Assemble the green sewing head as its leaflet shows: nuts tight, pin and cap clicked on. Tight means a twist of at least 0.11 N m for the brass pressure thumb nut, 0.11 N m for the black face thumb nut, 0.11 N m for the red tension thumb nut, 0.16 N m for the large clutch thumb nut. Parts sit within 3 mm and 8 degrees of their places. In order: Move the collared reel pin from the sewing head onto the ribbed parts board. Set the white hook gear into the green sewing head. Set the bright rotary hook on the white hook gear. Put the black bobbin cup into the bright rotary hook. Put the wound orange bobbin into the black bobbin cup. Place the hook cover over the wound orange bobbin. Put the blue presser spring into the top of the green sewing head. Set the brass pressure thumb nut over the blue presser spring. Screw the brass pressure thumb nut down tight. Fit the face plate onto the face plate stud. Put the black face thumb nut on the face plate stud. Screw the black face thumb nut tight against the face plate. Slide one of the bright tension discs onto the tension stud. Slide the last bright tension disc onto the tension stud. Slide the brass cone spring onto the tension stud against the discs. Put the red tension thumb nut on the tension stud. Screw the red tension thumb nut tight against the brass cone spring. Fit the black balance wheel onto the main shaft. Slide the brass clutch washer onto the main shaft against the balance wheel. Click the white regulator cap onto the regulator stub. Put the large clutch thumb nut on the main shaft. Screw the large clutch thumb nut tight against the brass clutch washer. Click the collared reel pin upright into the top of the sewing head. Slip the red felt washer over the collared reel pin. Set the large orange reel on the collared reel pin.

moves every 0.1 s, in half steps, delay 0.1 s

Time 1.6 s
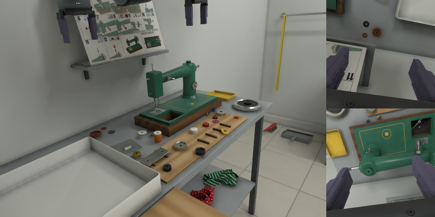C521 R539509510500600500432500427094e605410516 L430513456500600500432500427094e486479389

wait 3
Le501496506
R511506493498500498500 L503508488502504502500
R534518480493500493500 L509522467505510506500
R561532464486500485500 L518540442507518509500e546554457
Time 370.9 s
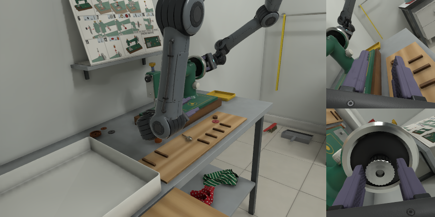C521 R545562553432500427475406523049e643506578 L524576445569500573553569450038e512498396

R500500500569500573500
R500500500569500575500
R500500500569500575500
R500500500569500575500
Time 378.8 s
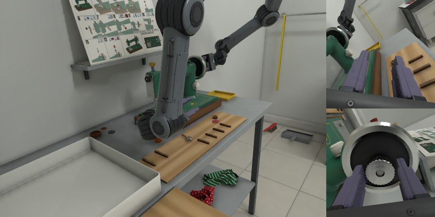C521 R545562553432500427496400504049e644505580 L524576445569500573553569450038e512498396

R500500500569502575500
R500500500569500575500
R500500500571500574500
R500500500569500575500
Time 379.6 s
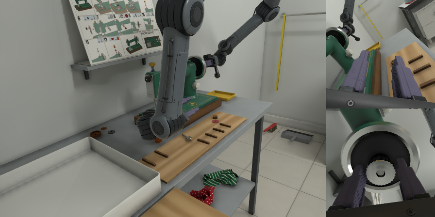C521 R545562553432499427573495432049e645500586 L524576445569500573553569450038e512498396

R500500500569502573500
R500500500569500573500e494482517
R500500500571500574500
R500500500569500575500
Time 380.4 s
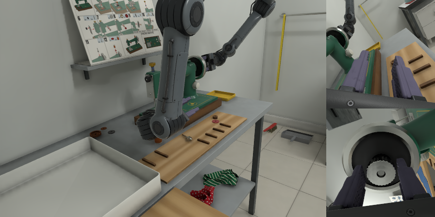C521 R545562553432500426504600497049e642494591 L524576445569500573553569450038e512498396

R500500500569500575500
R500502498569500573500
R500500498553500556500
R500500500523500527500
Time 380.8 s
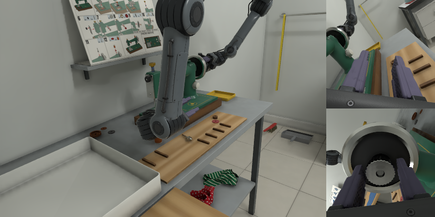C521 R545562553432501427455579542049e639493592 L524576445569500573553569450038e512498396

R500500500
R500500500
R500500500500500500494
hold
R500500500
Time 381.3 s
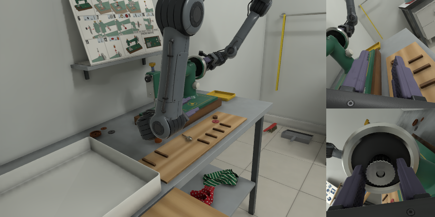C521 R545562553432500426452576544049e638493592 L524576445569500573553569450038e512498396

hold
R500500500500500498494
hold
R500500500500500500494
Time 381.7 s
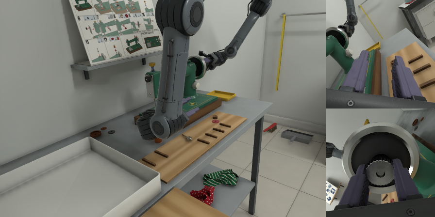C521 R545562553432500426453577544039e638493592 L524576445569500573553569450038e512498396

hold
hold
hold
R500500500484500484500
R500500500454500453500
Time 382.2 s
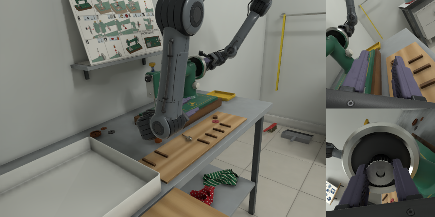C521 R545562553432500426457581540038e639493592 L524576445569500573553569450038e512498396

R500500500436502433500
R500500500431502427500
R500500500431500425500
R500500500431500425500
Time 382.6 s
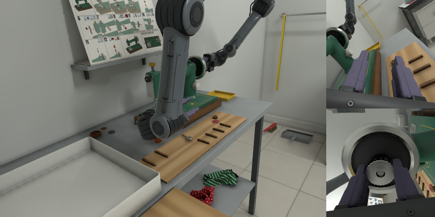C521 R545562553432500427501600499038e642495591 L524576445569500573553569450038e512498396

R500500500431500425500
R500500500431500425500
R500500500431500425500
R500500500431500425500
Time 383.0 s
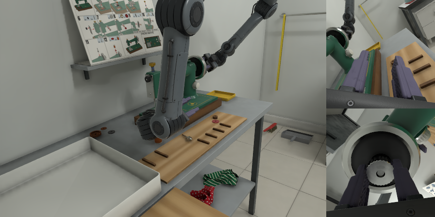C521 R545562553432500427557562446038e645497589 L524576445569500573553569450038e512498396

R500500500431500425500
R500500500431500425500e501506492
R500500500431500425500
R500500500431500425500
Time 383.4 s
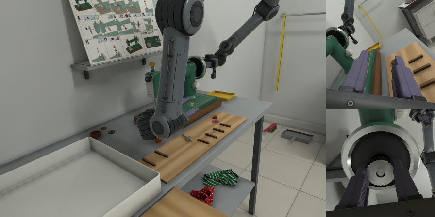C521 R545562553432500427573488432038e646499586 L524576445569500573553569450038e512498396

R498500500431500425500
R498500500431500425500
R498500500431500425500
R498500500431500425500
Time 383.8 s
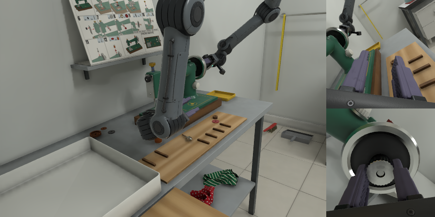C521 R545562553432500427545421458038e645502583 L524576445569500573553569450038e512498396

R498500500431500427500
R498500500431500425500
R498500500431500425500
R498500500431500425500e494512487
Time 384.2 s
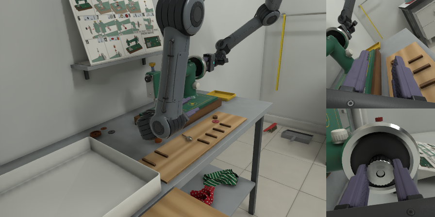C521 R545562553432500427491401508038e643506579 L524576445569500573553569450038e512498396

R498500500431500425500
R498500500431500425500
R498500500431500425500
R498500500431500425500
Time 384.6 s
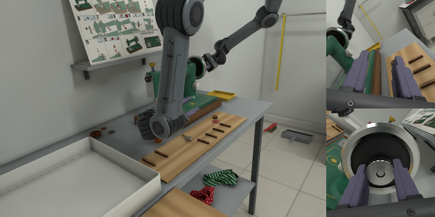C521 R545562553432500427447431549038e642508577 L524576445569500573553569450038e512498396

R498500500431500425500
R498500500431500425500
R500500500447500444500
R500500500475500473500
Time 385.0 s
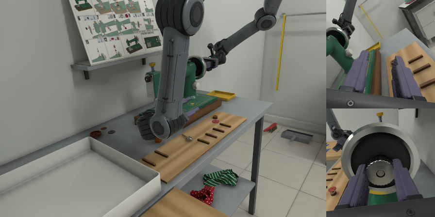C521 R545562552432500427427505568038e637511572 L524576445569500573553569450038e512498396

hold
hold
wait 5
R500500500502500500511
hold
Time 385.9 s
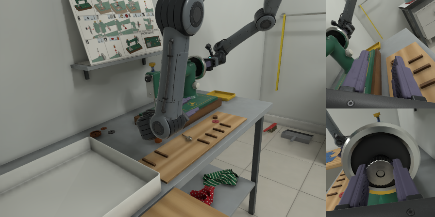C521 R545562552432501427427509568038e637511572 L524576445569500573553569450038e512498396

hold
hold
hold
hold
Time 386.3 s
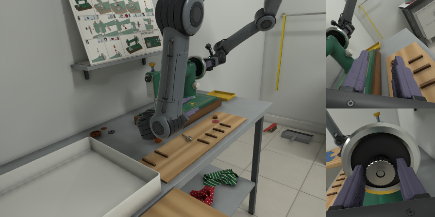C521 R545562552432501427427509568049e637511572 L524576445569500573553569450038e512498396

R500500500516500518500
R500500500544500547500
R500500500562500567500e518488516
R500500500569500575500
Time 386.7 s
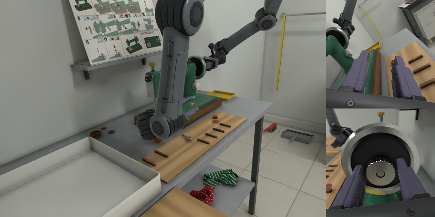C521 R544562552432501427429476566049e638510573 L524576445569500573553569450038e512498396

R500500500569500575500
R500500500569500575500
R500500500571500574500
R500500500569500575500
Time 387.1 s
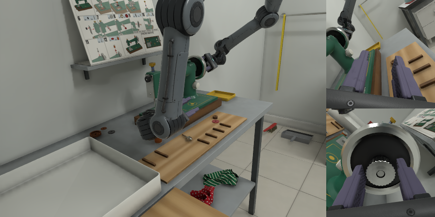C521 R544562552432500427469410529049e643507578 L524576445569500573553569450038e512498396

R500500500569500575500
R500500500569502573500
R500500502569502573500
R500500500569500575500
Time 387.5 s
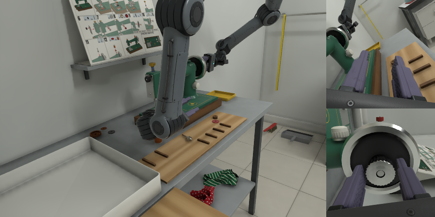C521 R544562552431500427517403484049e645505580 L524576445569500573553569450038e512498396

R500500500571500574500
R500500500571500574500
R500500500569500575500
R500500500569500573500
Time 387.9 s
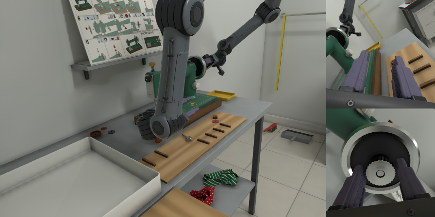C521 R545562552432499427566457438049e645501584 L524576445569500573553569450038e512498396

R500500500569500573500
R502502500569500575500
R500500500569500575500e496484517
R500500500569500575500
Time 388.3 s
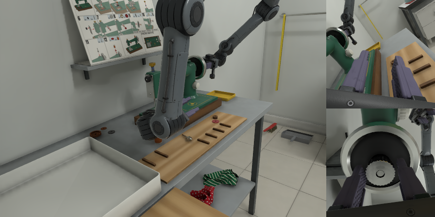C521 R545562552432500427569534436049e645498588 L524576445569500573553569450038e512498396

R500500500569502575500
R500500500569502573500
R500500500569500573500
R500500502569500575500
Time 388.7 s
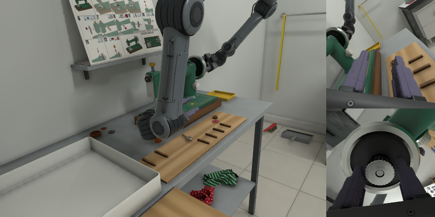C521 R545562552432500427538586465049e644496590 L524576445569500573553569450038e512498396

R500500500569500575500
R500500498569500575500
R498500500569500575500
R500502500569500573500
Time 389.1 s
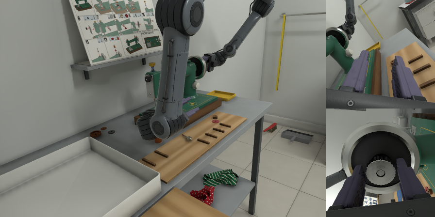C521 R545562552432500426482597516049e641494591 L524576445569500573553569450038e512498396

R500500500553500556500
R500500500525500527500
hold
hold
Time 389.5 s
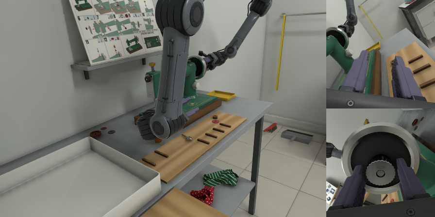C521 R544562552432501427453576544049e638493592 L524576445569500573553569450038e512498396

R500500500498500500494
hold
hold
R500500500500500498494
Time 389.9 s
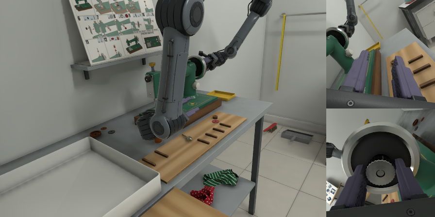C521 R545562552432500427453576544043e638494592 L524576445569500573553569450038e512498396

hold
R500500500500500500494
R500500500
hold
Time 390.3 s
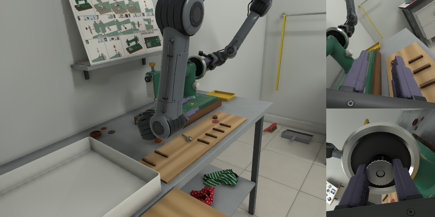C521 R545562552432500427453577544038e638493592 L524576445569500573553569450038e512498396

R500500500484500482500
R500500500454500451494
R500500500436500431500
R500500500429500424500
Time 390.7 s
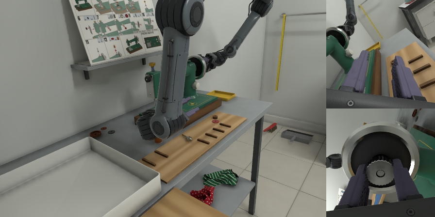C521 R545562552432500426481597517038e641494591 L524576445569500573553569450038e512498396

R500500500429500424500
R500500500429500424500
R500500500429500424500
R500500500428500422500e507506493
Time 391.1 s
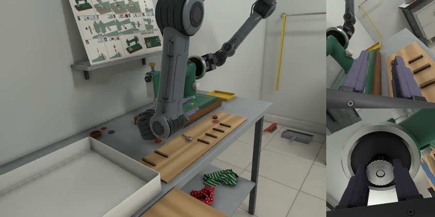C521 R544562552432500427538585464038e644496589 L524576445569500573553569450038e512498396

R500500500428500422500
R500500500429500424500
R500502500429500424500
R500502500428500422500
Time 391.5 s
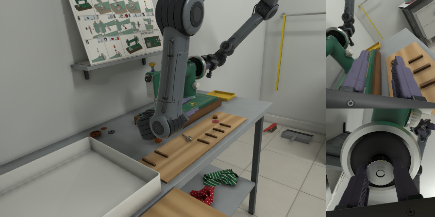C521 R544562552432499427571521433038e645499587 L524576445569500573553569450038e512498396

R500502500428500422500
R500502500429500424500
R500502500429500424500
R500502500429500424500
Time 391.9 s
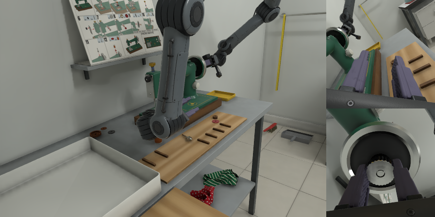C521 R544562552431499427564452440038e646501585 L524576445569500573553569450038e512498396

R500502500429500424500e499510488
R500500500429500424500
R502500500428500422500
R502500500429500424500
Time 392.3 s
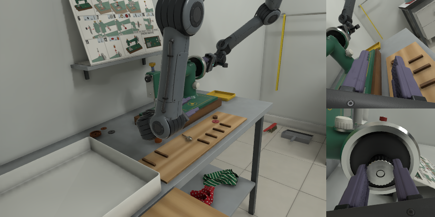C521 R544562552431500427519403482038e645504582 L524576445569500573553569450038e512498396

R502500500429500424500
R502500500427500424500
R502500500427500422500
R500500500424500420494
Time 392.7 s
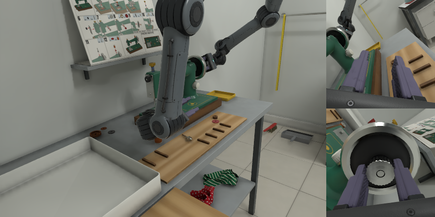C521 R544562552431500427463414535041e643507577 L524576445569500573553569450038e512498396

R500500500424500420500
R500500500426500422500
R500500500445500440500
R500500498472500471500
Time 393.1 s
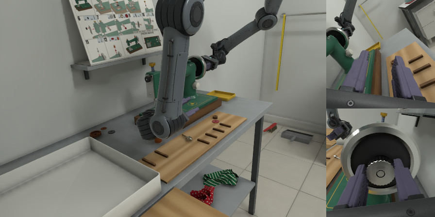C521 R544562552432501427428481567042e639510573 L524576445569500573553569450038e512498396

hold
hold
R500502500498500500504
hold
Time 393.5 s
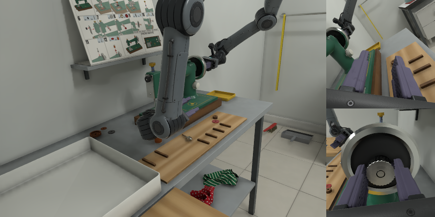C521 R544562552432500427428486568041e638510573 L524576445569500573553569450038e512498396

R500502498500500498500
hold
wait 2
R500502498500500500513
hold
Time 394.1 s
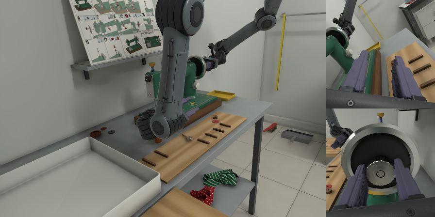C521 R544562552432500427428486568041e638510573 L524576445569500573553569450038e512498396

hold
hold
hold
hold
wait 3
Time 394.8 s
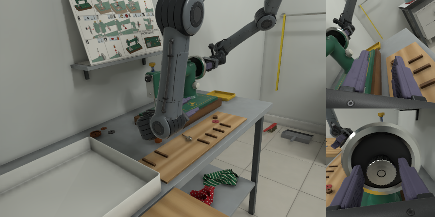C521 R544563552432500427428486568054e638510572 L524576445569500573553569450038e512498396

hold
R511500511
R531502525
R550514512
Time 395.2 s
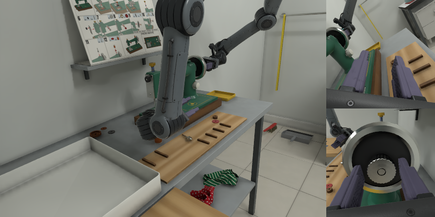C521 R547563554432500427428486568054e639509574 L524576445569500573553569450038e512498396

R560532477e545504491
R564544446
R567546438
R566546440
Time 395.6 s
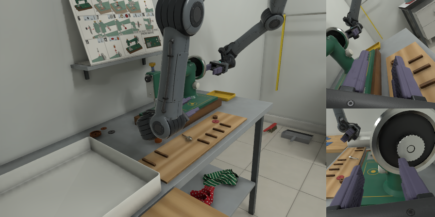C521 R560570547432500427428486568054e646511572 L524576445569500573553569450038e512498396

R564546440
R563548438
R565548438
R560542443
